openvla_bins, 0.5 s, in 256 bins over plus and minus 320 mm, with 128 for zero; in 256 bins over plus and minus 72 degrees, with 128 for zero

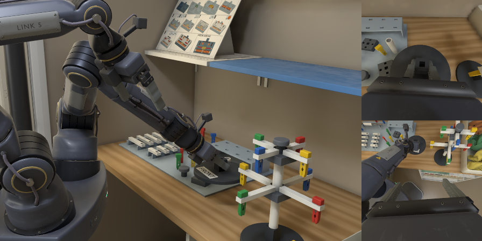R -89 -47 860, 37 70 62, 72 21 -66, 110. L 130 138 1212, 68 54 50, 44 25 -86, 30. Base. Camera 597, 2 -96 -28

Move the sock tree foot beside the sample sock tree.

128 128 128 128 128 128 255 111 157 114 128 128 128 42 128 128 128
